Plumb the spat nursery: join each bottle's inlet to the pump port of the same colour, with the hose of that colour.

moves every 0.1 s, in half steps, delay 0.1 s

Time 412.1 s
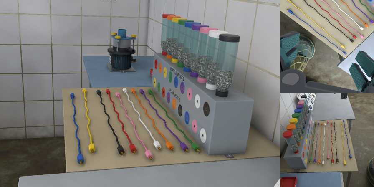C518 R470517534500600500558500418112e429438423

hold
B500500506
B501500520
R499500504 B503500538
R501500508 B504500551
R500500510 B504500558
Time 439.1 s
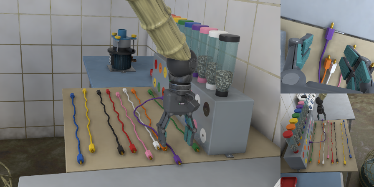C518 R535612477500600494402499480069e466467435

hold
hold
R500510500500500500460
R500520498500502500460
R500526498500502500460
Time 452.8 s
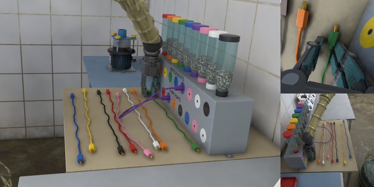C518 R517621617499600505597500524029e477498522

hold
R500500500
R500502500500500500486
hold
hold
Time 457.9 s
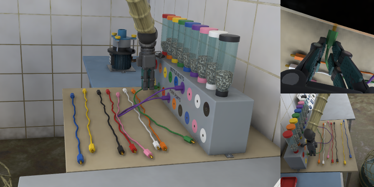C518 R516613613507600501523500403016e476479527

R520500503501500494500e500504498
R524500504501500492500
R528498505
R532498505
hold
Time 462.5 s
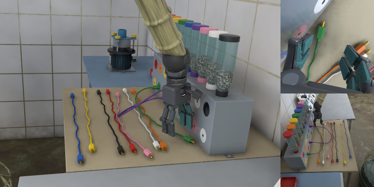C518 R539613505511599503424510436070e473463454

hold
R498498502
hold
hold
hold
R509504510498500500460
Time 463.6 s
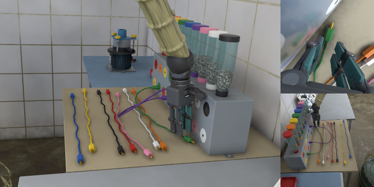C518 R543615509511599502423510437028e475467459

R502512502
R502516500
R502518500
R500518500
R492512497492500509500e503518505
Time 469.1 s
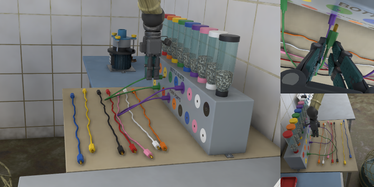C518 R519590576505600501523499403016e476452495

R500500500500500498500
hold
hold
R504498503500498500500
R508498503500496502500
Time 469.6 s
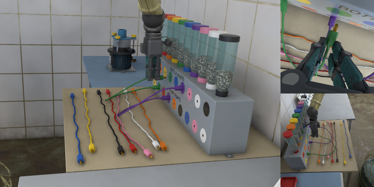C518 R519590576506600501524500403016e476453495

R512498504500494502500
R513498506500494500500
R511498506
R510498504
R510498504
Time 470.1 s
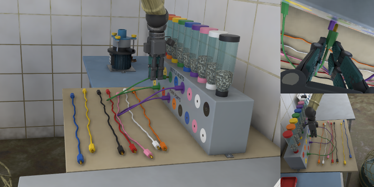C518 R522590577505600501528500404016e477455495

R510500504
R510500504
R512500504
R513500504
R517500505e503512496
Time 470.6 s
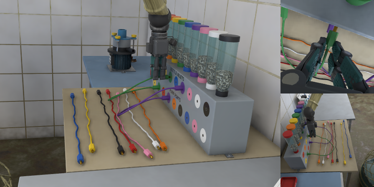C518 R525590578505600501528500404016e477456496

R521500506
R522498504
R525498506
R529498507
R529500507
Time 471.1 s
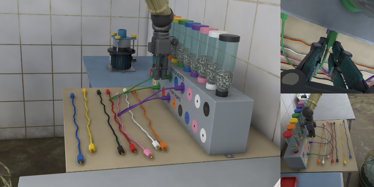C518 R526590578503600500528499404016e478459496

hold
hold
hold
R513500504
R506500503
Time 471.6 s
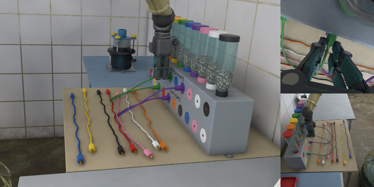C518 R527590579503600500528500404016e478459496

R502500502
R500500502500498498513
hold
hold
hold
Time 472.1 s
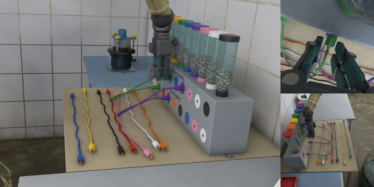C518 R527590579505600501529499404030e478458497

R498496500
R492482497
R482468497
R464460500500494500500e491464482
R450464506500486500500e490466484
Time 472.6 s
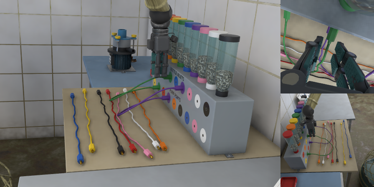C518 R524586578505600501529500404029e477454495

R456478519500478500500e494480497
R469494531500470500500e500500510
R475506539500464502500e504514515
R479510539500464502540e505520519
R479510539500464500500e505520519
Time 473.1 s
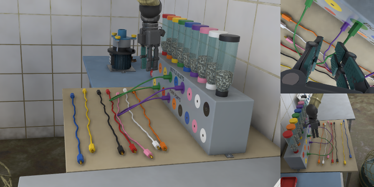C518 R515583585504600502553500415029e476451495

R480514537500464500500
R482518538502464500500
R484520538502464500500
R484524536500464500500
R484522536500464500500e505530521
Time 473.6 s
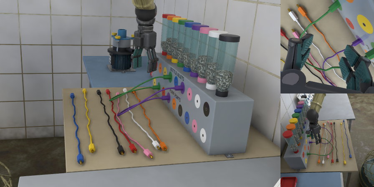C518 R510587595503600504578500438070e477457501

R484522536502464498500e505532517
R484524534502466498500e505530521
R486522536500466500500e502528523
R486524536500464500500
R486524536500464500500
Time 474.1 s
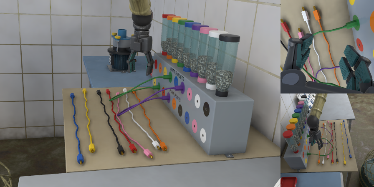C518 R506593605502600505594500467069e478465508

R486522536500464500500
R486522536502464500500
R488524537502464500500e501536520
R488526537500464500500e500540526
R490526535500466498500e498534526
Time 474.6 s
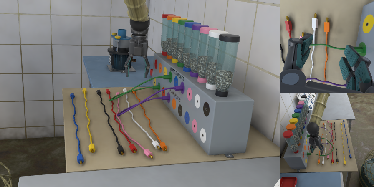C518 R503600615499600505600501501070e478474515

R491530531500468498500
R492538525502472500500
R493558515502484500500
R499570504e499552516
R502554486
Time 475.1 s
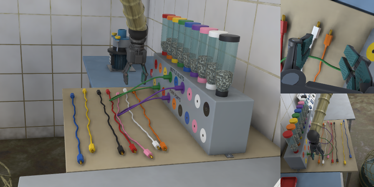C518 R501612621498600505597500524070e477484522

R505528472
R504508478
hold
hold
hold
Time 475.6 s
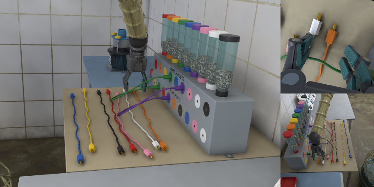C518 R502618618499600506597500524069e478489521

hold
hold
R500500498
R500500498
hold
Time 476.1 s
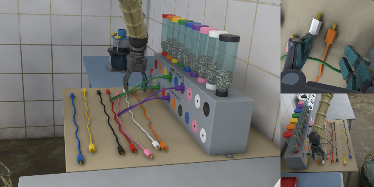C518 R502618617499600505597500524069e478489521

hold
R499500508500500500460
R495500515500500500460
R493500521500500500460
R493500519
R496502512
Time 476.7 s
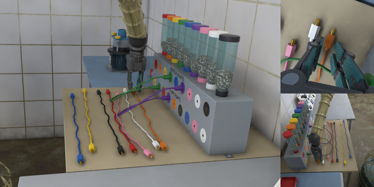C518 R501618621499600506597500524028e477489523

R499504504
R500508500
R500512500
R500514500
R500512498
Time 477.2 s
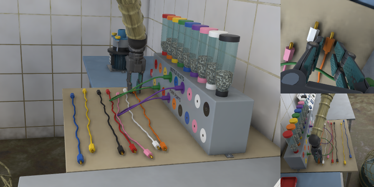C518 R501620621499600505597500524028e477491525

R503506484e505508485
R507502471
R506502475
hold
hold
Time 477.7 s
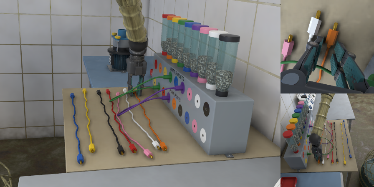C518 R502622617499600506597500524028e478492521

R500502502498500500490
R500502500500500500487
R500500500500500500500
hold
R500496502
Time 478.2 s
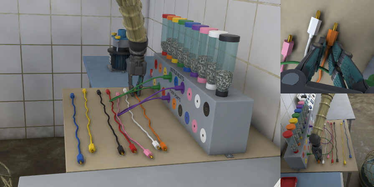C518 R502622617499600505597500524017e478492521

R500480500
R500462500
R498470500
R498490500
hold
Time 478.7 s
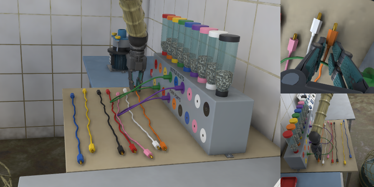C518 R502616617499600505597500524017e478487521

hold
hold
hold
R496454510e501476492
R491414521500500500491e501452494
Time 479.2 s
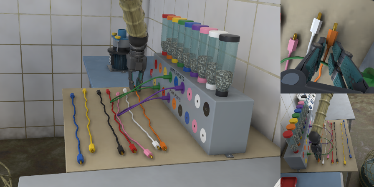C518 R501616617499600505597500524017e478488521

R478412547500500500491
R460438572500500500491
R451454587e482482560
R448462581500502500500e480482558
R454476547500516500500e485480542
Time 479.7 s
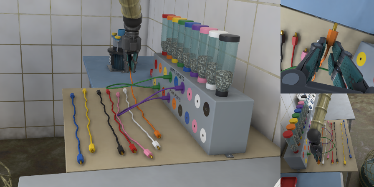C518 R493597634499600505597500523017e475477528

R465486515500530500500
R474492496502538500500
R476492488500538502500
R483492479500538502500e499474492
R492492474500538500500e500474486
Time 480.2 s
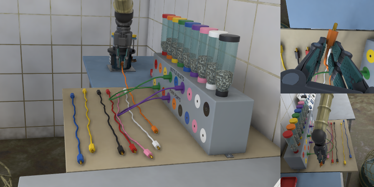C518 R484594636500600505600500494017e473470534

R501494468500538500500e501474482
R508492465498538500500e501474482
R508494465498538502500
R509494469500536502500
R511494471500538500500
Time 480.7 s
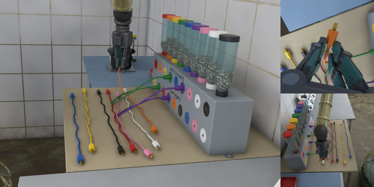C518 R485592628502600505593500462017e473463529

R510494475498538500500
R510494475498538500500e497480491
R514494478500538500500e500486488
R518494477500538500500e500486490
R520494475498536500500e497482491
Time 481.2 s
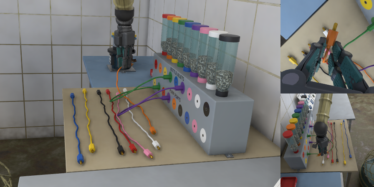C518 R489591620504600504571500429017e472457526

R522492477498536500500e497484493
R523492482500538500500e497484493
R527494482500538500500e499490494
R533494481500536500500e501496492
R556492479500534500500e504502487
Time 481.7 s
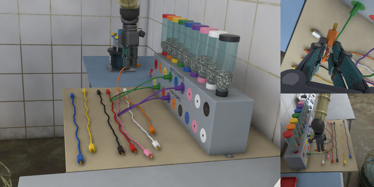C518 R495589615505600502545500411017e472454524

R575492478500530500500e507510485
R567504487500520500500e508520491
R545516495e506524499
R520512499498502498500e503516505
R506502501e499502504
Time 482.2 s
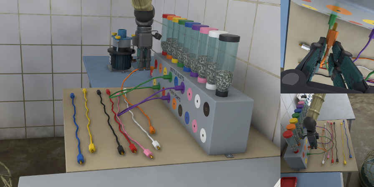C518 R511590611505600501524500403017e474457522

hold
R498500500
hold
hold
R498500502
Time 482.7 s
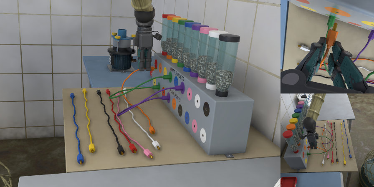C518 R511590611506600501524499403017e474458523

hold
R500500502
hold
hold
hold
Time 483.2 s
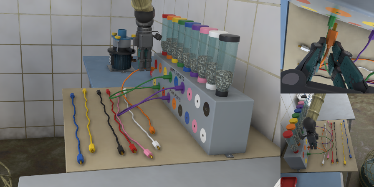C518 R511590611506600501524499403017e474458523

R502498502
R507498505500502500500
R511500508
R511500508
R511498506
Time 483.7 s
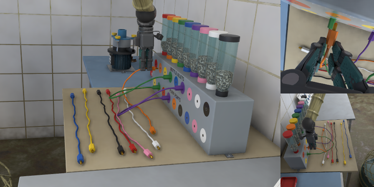C518 R512590612505600501523499403017e474459524

R510498504
R510500502
R510500502
R512498504
R512498504
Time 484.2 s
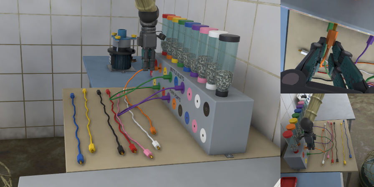C518 R515590613505600501523499403017e474460524

R513498504
R517498505
R518498503
R522498504
R526498504e503510496
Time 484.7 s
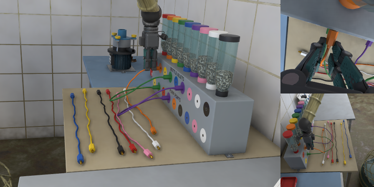C518 R517590613504600500523499403017e474462525

R526496504
hold
hold
hold
R516500503
R508500503
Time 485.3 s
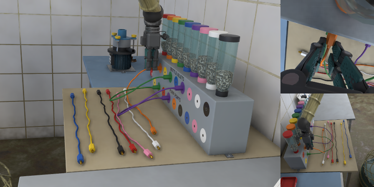C518 R518590614503600500523499403017e475465525

R506500503
R504500503501500496513
hold
hold
hold
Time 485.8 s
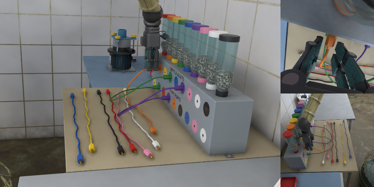C518 R519590614505600500523499403029e474463525

R496496499
R488480496
R479466493500502500500
R467460478500508500500
R464464460500518500500e494446463
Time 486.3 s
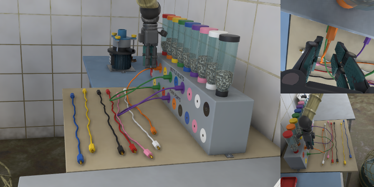C518 R516585613505600501522499402030e474459524

R479476442500528500500e497454455
R497492431500534500500e499466457
R506500428500538502500
R506500428500538502500
R505498430500538500500
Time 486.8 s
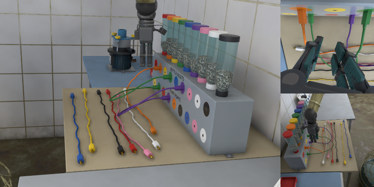C518 R512582596505600500493500400030e472447513

R508498428498538500500e496476463
R507500430498538502500e498482461
R508502428500538502540e496478463
R508500428500538500500e493476466
R503500430498538500500e493478466
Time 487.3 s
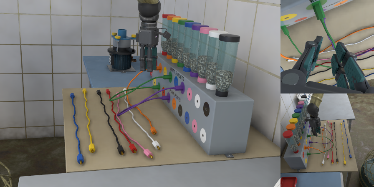C518 R514582576505600498458500409038e471440503

R505496430498538500500e493480466
R507500430500538500500
R509500431500538500500
R505500430498538500500
R505500430498538500500e493484466
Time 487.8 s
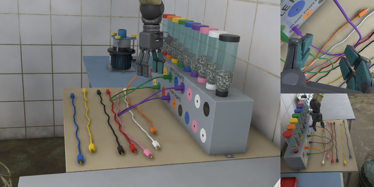C518 R516582557504600496428500430070e469434494

R505498430500538500500
R508500428500538502500
R508502428500538502500
R507506432500538500500e495492471
R506510436498536500500e496496475
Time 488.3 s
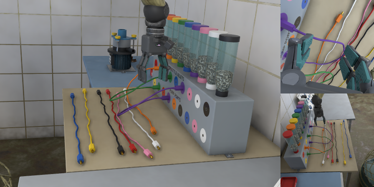C518 R518582538502600496408500460070e467430485

R505520444498534500500e501504484
R503534454498528500500
R503560472500516500500
R500580486e526554516
R501590494e529564523
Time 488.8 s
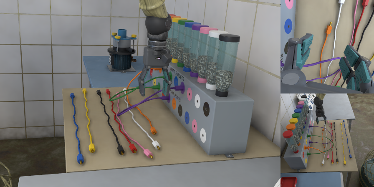C518 R519593526501600495401500483070e469434482

R500588498e526562527
R498574500e520552526
R498554502e515542519
R500528502e508524511
Re501506504
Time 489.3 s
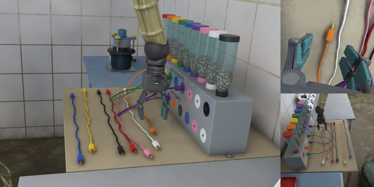C518 R519612525500600495401499483070e475449488

hold
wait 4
R500498502
hold
hold
hold
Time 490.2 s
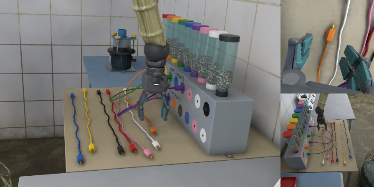C518 R519612525501600495402500483070e475450488

R500510500500502500460
R502522500500502500460
R504530501498502500460
R504530501e507524507
R502526502
